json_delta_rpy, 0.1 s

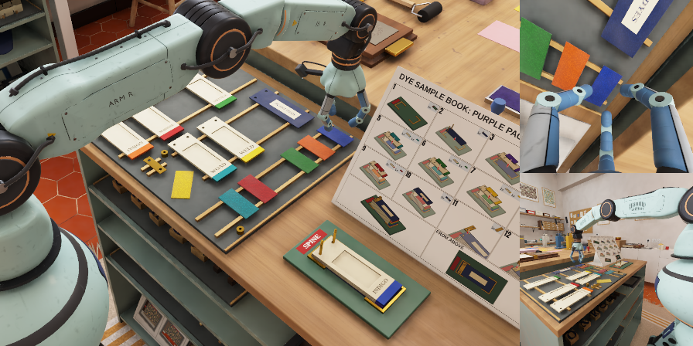R 700 -66 58, 3 0 -100, 100 2 3, 47, tips 0 -32 147, 27 16 147, -28 16 147. Base. Camera -175 -639 880, 53 48 -70, 70 -72 3

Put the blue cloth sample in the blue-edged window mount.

{}
